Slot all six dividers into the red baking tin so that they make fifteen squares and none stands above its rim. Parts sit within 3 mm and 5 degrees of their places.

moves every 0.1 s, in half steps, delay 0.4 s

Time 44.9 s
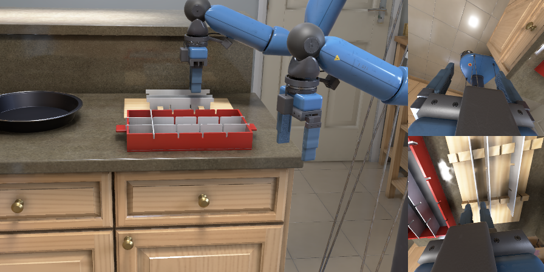C520 R496607635500600500487500599020e573569633 L550607520500600500464500593094e625572530

R488504498
R478510497
R468518496
R463526496
R465530497
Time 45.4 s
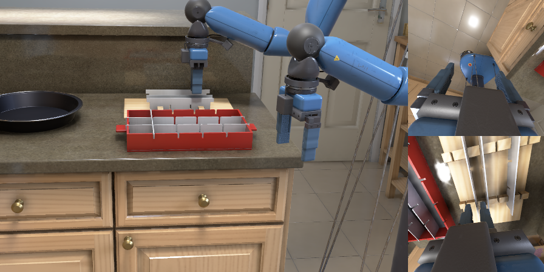C520 R496608636500600500488500599020e574569633 L549607520500600500464500593094e625572530

R472532497
R482524498
R490516499
hold
hold
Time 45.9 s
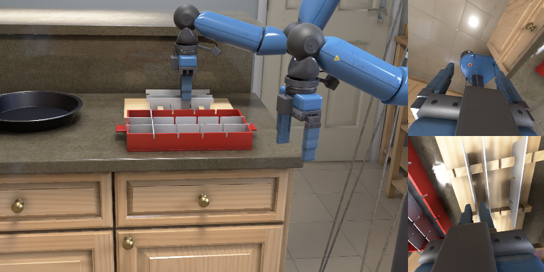C520 R488614635501600500488500599020e567566633 L549607520500600500464500593094e625573530

R500500500501500503480
R500500500
hold
hold
hold
